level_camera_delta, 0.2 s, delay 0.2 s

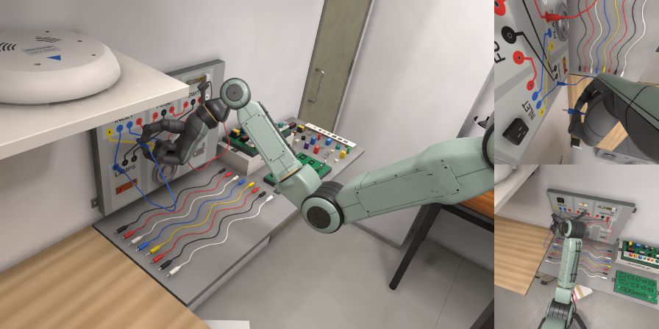R -193 504 783, -95 5 -31, 7 100 -4, 0, tips 22 42 129, 25 66 131, 9 54 76, -14 52 67. Base. Camera 790, 7 55 83, 99 -13 0

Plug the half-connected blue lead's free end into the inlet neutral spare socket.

R462499532498503499501t500507497i501494497m500500500r500500500 B500500500
